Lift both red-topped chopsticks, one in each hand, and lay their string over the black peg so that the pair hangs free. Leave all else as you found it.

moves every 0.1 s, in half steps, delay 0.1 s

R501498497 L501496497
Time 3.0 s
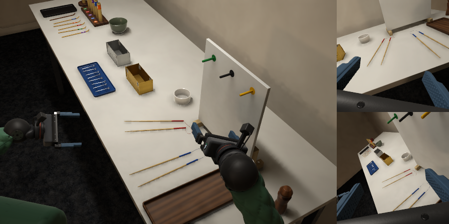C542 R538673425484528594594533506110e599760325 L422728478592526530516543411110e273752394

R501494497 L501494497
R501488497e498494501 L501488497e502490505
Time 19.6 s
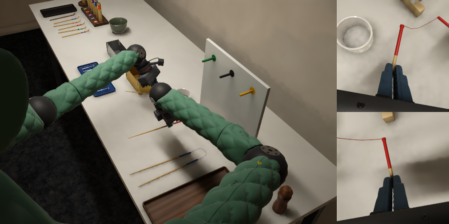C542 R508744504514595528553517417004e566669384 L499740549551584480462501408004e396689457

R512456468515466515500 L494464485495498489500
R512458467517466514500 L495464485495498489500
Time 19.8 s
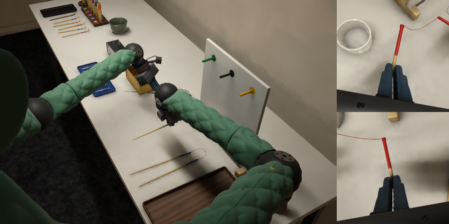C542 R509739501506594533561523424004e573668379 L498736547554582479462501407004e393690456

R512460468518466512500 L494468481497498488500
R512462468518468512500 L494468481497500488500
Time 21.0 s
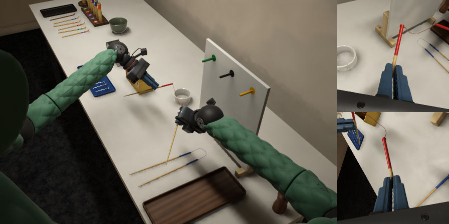C542 R516719482455564563579561495004e603670339 L495718533575561475467502406004e376702449

R508470464535484511500 L502466455492498482500
R508472464537486510500 L505466452493498479500
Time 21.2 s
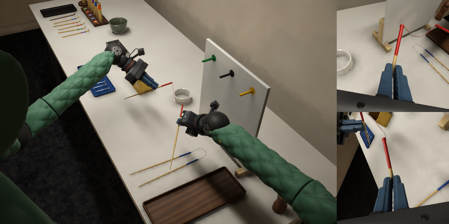C542 R517715478449554567577563508004e606671333 L495714529579556474469501405004e373706446

R508474464538488507500 L506466449493496479500
R504472463539492505500 L510466448493496479500
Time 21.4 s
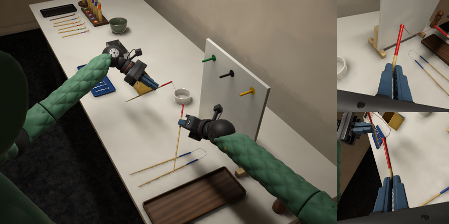C542 R518713475444543571575563520004e608673326 L495711524583549474470501405004e371709443

R503468466538496503500 L514466448493496479500
R504470465540500502500 L516466447492498477500
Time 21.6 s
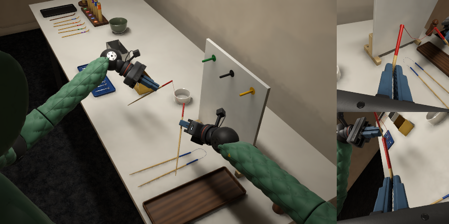C542 R519710471442533575573561530004e609675320 L496708518587542474471500404004e369713439

R506466469539504500500 L518466446492498477500
R509468470539508498500e465594441 L521466447492496477500
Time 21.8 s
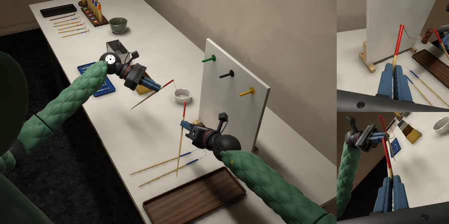C542 R520707468442522579573556538005e609678314 L498704513590535474472500404004e369717435

R508464473538510497500e455606441 L525464448492496477500
R511464475537514495500e449604444 L527464451492496477500
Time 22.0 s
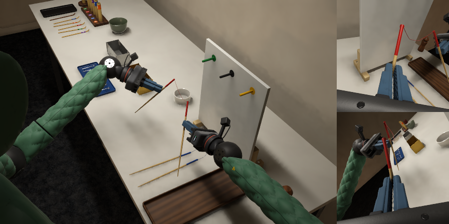C542 R522704465445511583575550543005e608684308 L500701508593527475474499403004e369722431

R515458480534520494500e460580459 L530464454490496478500
R517456484532522493500e479542472 L534462457490496478500
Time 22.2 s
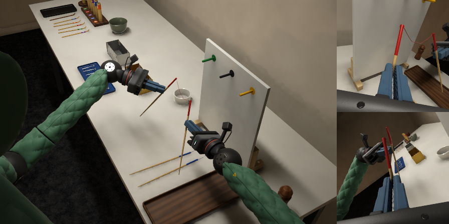C542 R524701463450502586579542545005e605692301 L503697503595519475475499403004e371725427

R520456487529526492500e507492495 L535464461493498479500
R523454488526528491500e518470505 L537460464495496478500
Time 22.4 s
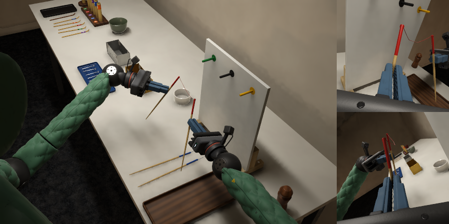C542 R526697461457493590584535542005e603695298 L507694498597510476476497403004e374729423

R527452492524530490500 L537460471493496479500
R528454494521532489500 L540460472491496480500
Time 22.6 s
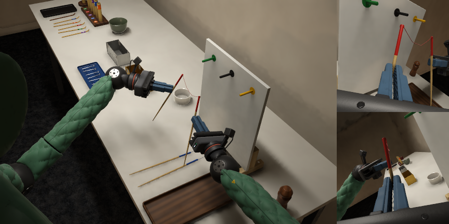C542 R529692460466487593589528536005e606691297 L511690495597503477477497403004e378732420

R535450496519534488500 L544456476494498481500
R535452496514534487500 L542458482495498483500
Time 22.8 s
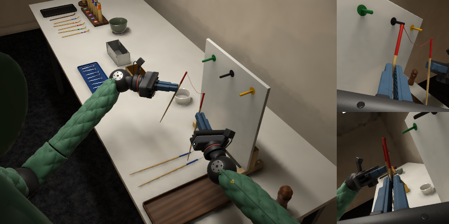C542 R532689460474482595593524530005e607689298 L515687493597497478478495403004e382734417

R537450499510538489500 L544456485495496483500
R536452502507538490500 L541456489495496483500
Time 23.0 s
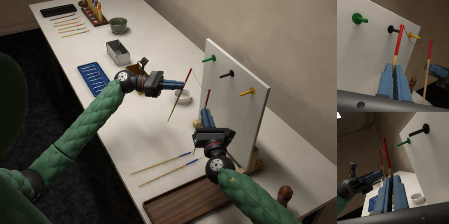C542 R536684459485478596597518519005e608687298 L519683491597491479478495403004e388735415

R532454503505534491500e501488528 L538458492495496485500
R528462503502528495500 L531466495494498487500
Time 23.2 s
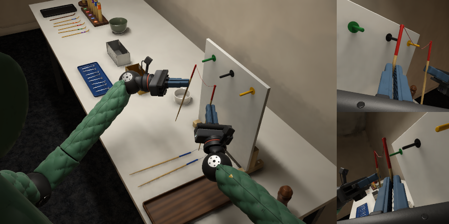C542 R541678460500475597599513503005e609686299 L525678489597483481479494402004e393736413

R520470502501522497500 L523474497496498491500
R513478501501516497500 L514480498498498495500
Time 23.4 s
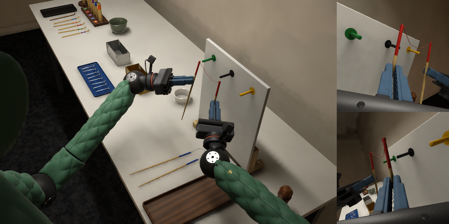C542 R544675460509475596599512494005e609684302 L529675489596479482480493402004e398736412

R504484500501510497500
L499494498
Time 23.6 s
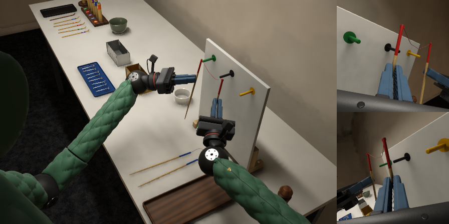C542 R546673460513475596599511489005e609684303 L530673489596477482480492402004e400736412

hold
hold
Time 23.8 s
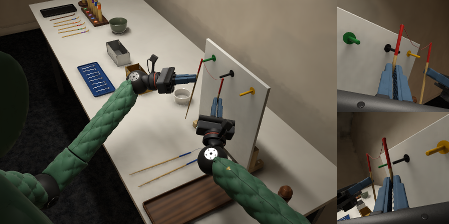C542 R546673460514474596599511488005e609684303 L530673489596477483480492402004e400736412

R497498499
hold
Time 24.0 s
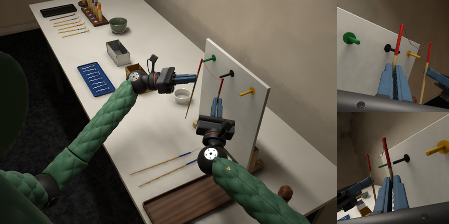C542 R546673460514474596599511488005e609684303 L530673489596477483480492402004e400736412

R496498500 L496498500
R494496501
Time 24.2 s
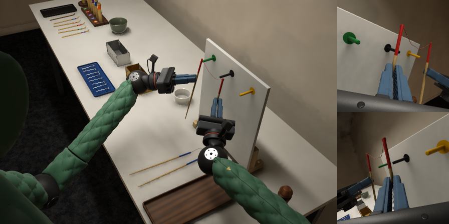C542 R546673460514474596599511488005e609684303 L530673489596477483480492402004e400736412

hold
L496496500
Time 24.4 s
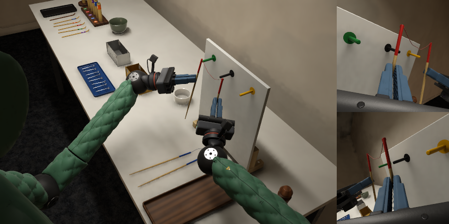C542 R546673460514474596599511488005e609684304 L530673489596477483480492402004e400736412

hold
hold
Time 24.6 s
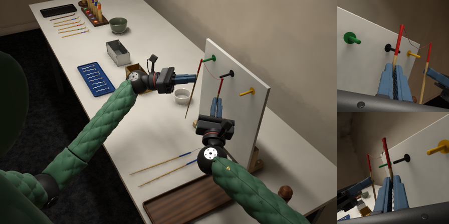C542 R546673460514474596599511488005e609684304 L530673489596477483480492402004e400736412

hold
hold
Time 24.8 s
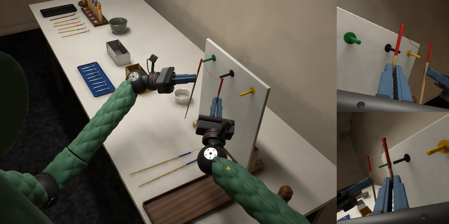C542 R546673460514474596599511488005e609684304 L530673489596477483480492402004e400736412

R512496508 L511496506
R527496517 L527496517
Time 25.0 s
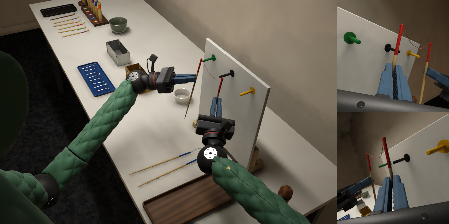C542 R546673461514474596599511488005e609684304 L530673489596477483480492402004e400736412

R544496525 L542496525
R552498530 L550498530502500499500
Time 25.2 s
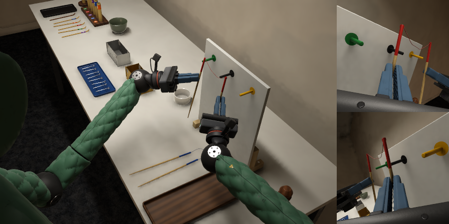C542 R549673463514474596599511488005e609684303 L534673492596477482480492402004e403734413

R555506531501502497500 L553506531501502497500
R549518527502502495500e497504512 L548518529502504495500
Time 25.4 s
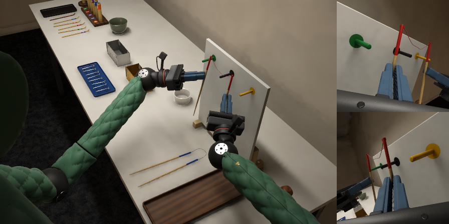C542 R556673466514474596599511488005e609683303 L540673495596477482480493402004e408732415

R533536520504504494500e490516513 L532538519501506493500
R515550515504504494500 L518552507504506494500
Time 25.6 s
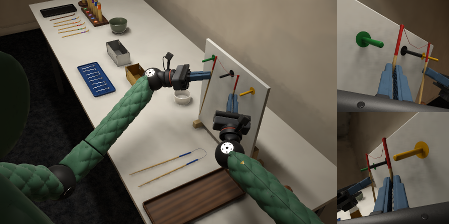C542 R561676469514473595599509488005e609683304 L545676498595475480478494403004e414729417

R499560513504504494500 L509560496504506494500
R492562512502502495500 L506562489502506495500
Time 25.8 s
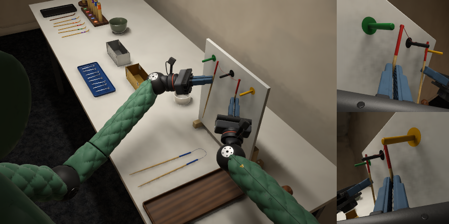C542 R562682471515472595599507486005e608685304 L547682498594473477475496403004e417729416

R488562516502502495500 L507564482502504495500
R485560520502504495500 L511558475502504495500
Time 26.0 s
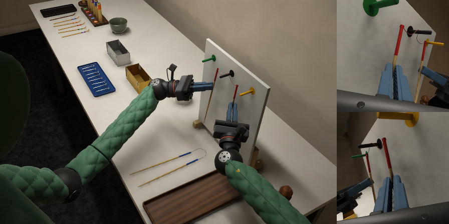C542 R562689472515470594599505486005e606689305 L548689497592471475473497404004e419730414

R484548522502504495500e470532537 L513548475502504495500
R483536525503502497500e475524537 L513536475503506497500
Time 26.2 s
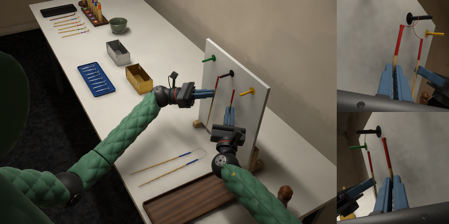C542 R560695474516469594599503484005e603693307 L549695494592470474472498404004e421731411

R484524524501502497500 L511524475501504497500
R486514519501502497500 L508512479501502497500
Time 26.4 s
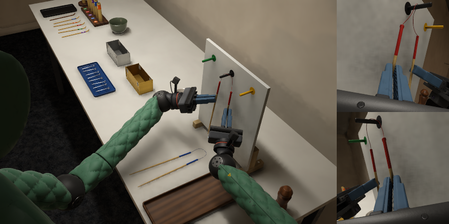C542 R559699477516468593599502484005e601695310 L551699492591469472470499405004e422732409

R492502508 L501504488
R494498501
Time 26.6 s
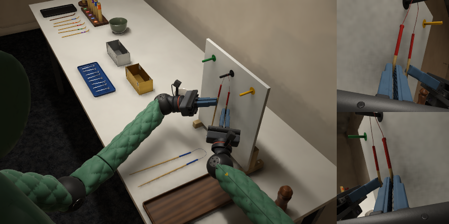C542 R558700479517468593598502483005e599697313 L552701490590468471470500405004e423733408

L497496499
hold
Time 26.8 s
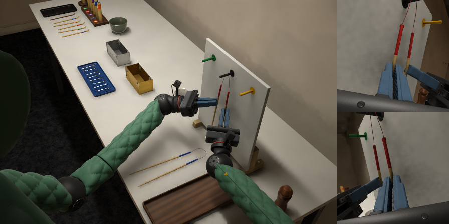C542 R558700479517468593598502483005e599697313 L552701490590468471470500405004e423733407

hold
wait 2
R497496499500500500512 L497496499500500500512
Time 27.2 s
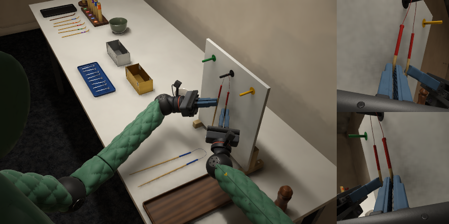C542 R558700479517468593598502483005e599697313 L552701490590468471470500405004e423733407

hold
hold
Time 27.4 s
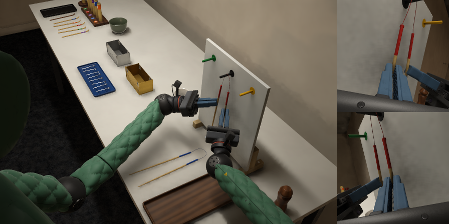C542 R558700479517468593598502483008e599697313 L552701490590468471470500405004e423733407

hold
R496496495 L491498500
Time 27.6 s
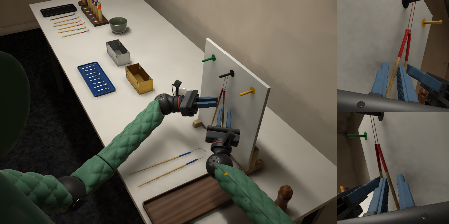C542 R558700479517468593598502483017e599697313 L552701490590468471470500405016e423733407

R493496484 L479496503
R490492467500500500522 L464492507500500500523
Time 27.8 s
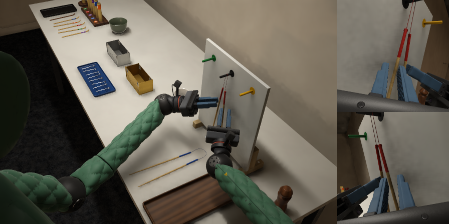C542 R558700479517468593598502483017e599697313 L552701490590468471470500405016e423733407

R482484444 L443484510
R476474430502500499540e517490460 L426476511500500500522
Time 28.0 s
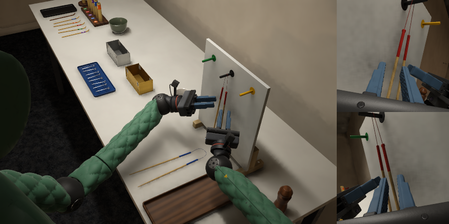C542 R557700476517468593598502483017e599697311 L549701491590468471470500405037e421733407

R468468427501500497522 L420468507
R467460434499500498521 L423460503499502498519
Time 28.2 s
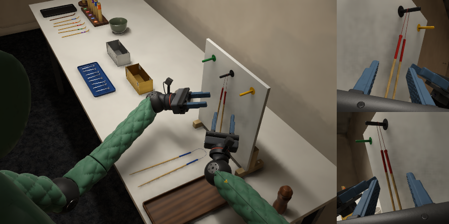C542 R555698469517468593598502483057e601696306 L541699492590468472470500405060e416735408

R465454439500500500500 L426452500
R465450445500500500510 L431450497499500498509
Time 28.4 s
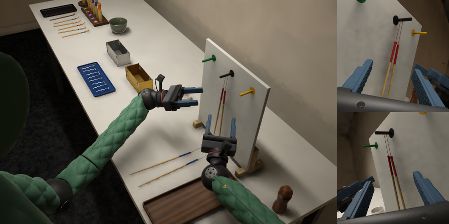C542 R552695462517468593598501483078e603695301 L534695493590468471470499405079e411736408

R467454455 L443456494502500499500
R475464467 L458466494
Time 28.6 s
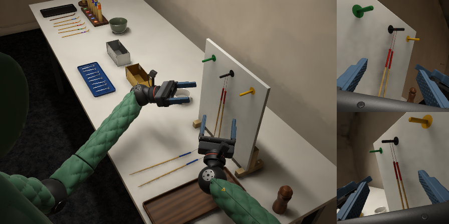C542 R548690456517468593598501483088e604694298 L527690493590468471470499405088e406737408

R485480485e503494503 L479480496
Re501496508
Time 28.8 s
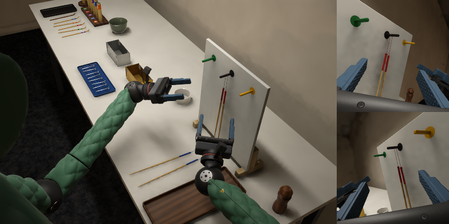C542 R546686453517468593598501483088e605693296 L522686492590468471469500405088e403738408

hold
hold
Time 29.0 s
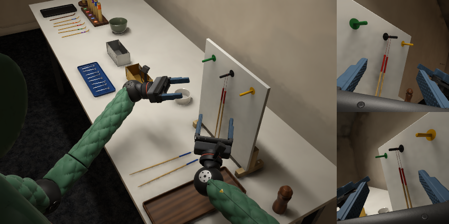C542 R545685452517468593598501483088e606692296 L521686492590468471469500405088e402738408

hold
hold
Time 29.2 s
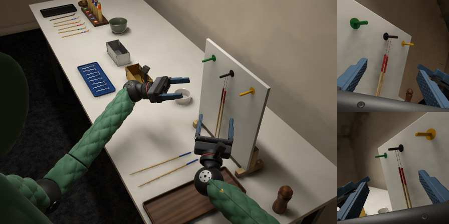C542 R545686452517468593598501483088e606692296 L522686492590468471469500405088e402738408

hold
hold
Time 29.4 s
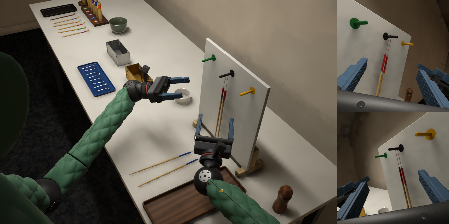C542 R545685452517468593598501483088e606692296 L522686492590468471469500405088e402738408

hold
hold
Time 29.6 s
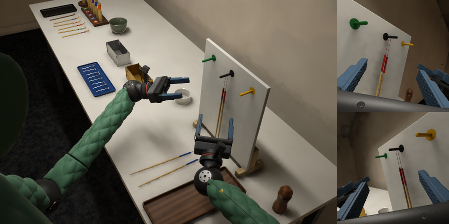C542 R545685452517468593598501483088e606692296 L521686492590468471469500405088e402738408

hold
hold
